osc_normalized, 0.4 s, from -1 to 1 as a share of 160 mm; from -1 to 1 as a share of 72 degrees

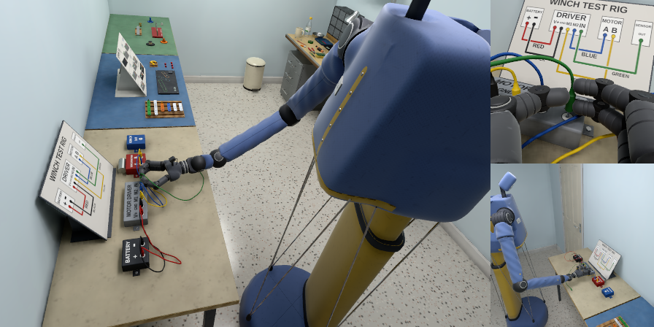R 823 -109 80, 85 53 -4, 53 -84 9, 3, tips 0 -15 158, 15 10 160, -15 11 160. Base. Camera 406 807 1017, -1 -77 -64, -99 -9 13

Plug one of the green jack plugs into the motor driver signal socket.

[0.008, 0.005, -0.032, 0.000, 0.000, 0.000, 1.00, 0.000, 0.000, 0.000, 0.000, 0.000, 0.000, 0.000, 0.000, 0.000, 0.000, 0.000, 0.000]
